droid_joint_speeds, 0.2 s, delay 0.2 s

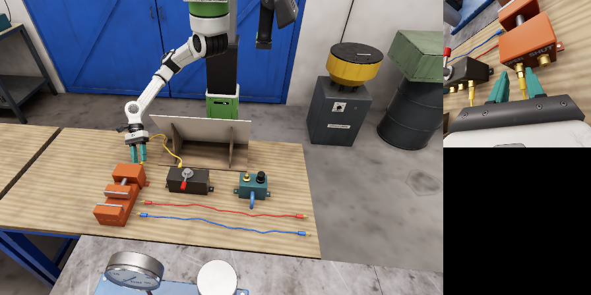R joints 141 61 -124 98 -70 39 -55, 551 -303 77, 73 23 -64, -1 -94 -34, 36. Torso joints 589. Base. Camera 1309 155 900, -73 -9 -68, -11 99 -1

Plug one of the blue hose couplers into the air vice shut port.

[-0.62, 0.66, 0.21, 0.41, -0.47, -0.29, 1.50, 0.62, -0.002, 0.000, 0.000, 0.00]
